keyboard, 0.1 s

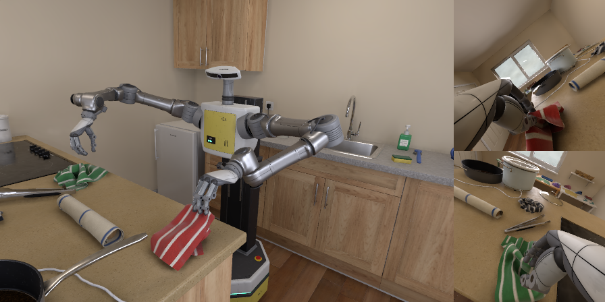R -614 367 1173, 27 96 1, -60 17 -78, 24, tips 15 30 134, 25 70 136, 7 71 136, -11 71 131. L -64 392 718, -34 82 -45, 50 57 65, 0, tips 18 -46 133, 25 -60 136, 6 -58 135, -11 -53 131. Base. Camera 1400, 1 28 96, 100 -4 0

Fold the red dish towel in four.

L> d6 f6 w7 k1 j1
